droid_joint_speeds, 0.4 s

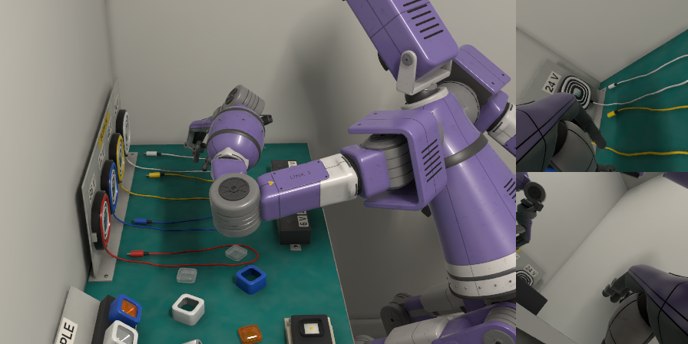R joints -29 13 -3 133 7 37 -3, 298 -161 23, 93 16 -34, 34 6 94, 96, tips 15 -12 123, 21 106 124, 4 106 125, -13 107 122. L joints 105 59 -62 123 49 -84 36, 547 229 127, 14 27 -95, -96 27 -7, 12, tips 15 -27 124, 15 -66 125, 6 -44 75, -10 -40 66. Torso joints 318. Base. Camera -412 1272 954, 52 -68 -52, -79 -61 2

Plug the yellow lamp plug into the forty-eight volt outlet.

[0.00, 0.00, 0.00, 0.01, 0.00, 0.00, 0.00, 0.00, 0.000, 0.000, 0.000, 0.000, 0.000, 0.000, 0.000, 0.000, 0.000, 0.000, 0.000, 0.000, 0.07, -0.36, -0.29, -0.55, -0.39, 0.37, -0.62, 0.88, 0.000, 0.000, 0.000, 0.000, 0.000, 0.000, 0.000, 0.000, 0.000, 0.000, 0.000, 0.000, -0.002, 0.000, 0.000, 0.000]
